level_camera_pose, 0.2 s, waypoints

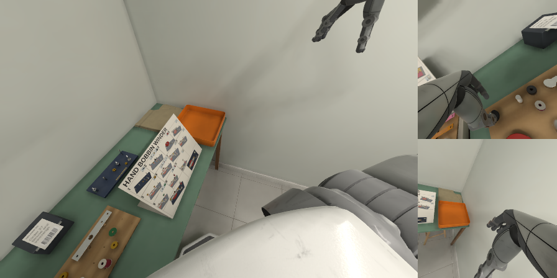R 373 119 479, 0 100 0, -45 0 90, 104, tips 9 -10 133, 25 112 135, 7 113 135, -11 113 131. L -608 654 -275, 0 100 1, 96 0 -26, 24, tips 14 -23 134, 16 -79 135, 7 -47 80, -11 -44 71. Base. Camera 735, 0 75 66, 100 0 0
R593530370500600500455500590104t500500500i500500500m500500500r500500500 L348663181500600501596500474024t500500500i500500500m500500500r500500500 B500500500

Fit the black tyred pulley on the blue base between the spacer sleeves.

L347668177501600501595500470024
